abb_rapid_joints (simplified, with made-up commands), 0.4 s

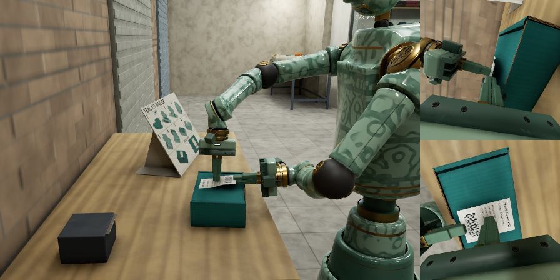R joints 87 -2 -105 59 114 -77 -7, 526 53 101, 2 14 -99, 100 -1 2, 0. L joints 46 21 -102 100 -12 -111 50, 462 53 97, 100 0 -9, -9 1 -100, 0. Torso joints 349. Base. Camera 480 1111 525, 6 -96 -27, -100 -6 0
T_ROB_R: MoveAbsJ [87.2,-1.5,-104.6,59.1,114.0,-77.3,-6.9], v10, fine, tool0;
T_ROB_R: g_MoveTo 0.0;
T_ROB_L: MoveAbsJ [46.1,20.8,-101.5,100.4,-12.5,-110.6,50.3], v10, fine, tool0;
T_ROB_L: g_MoveTo 0.1;
Set_torso [349.1];
Set_base [0.0,0.0,0.0];

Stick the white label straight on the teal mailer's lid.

T_ROB_R: MoveAbsJ [86.5,-1.7,-104.8,58.7,113.2,-76.7,-7.2], v20, fine, tool0;
T_ROB_R: g_MoveTo 0.5;
T_ROB_L: MoveAbsJ [46.0,20.8,-101.5,100.5,-12.5,-110.7,50.3], v10, fine, tool0;
T_ROB_L: g_MoveTo 0.0;
Set_base [0.0,-0.1,0.0];
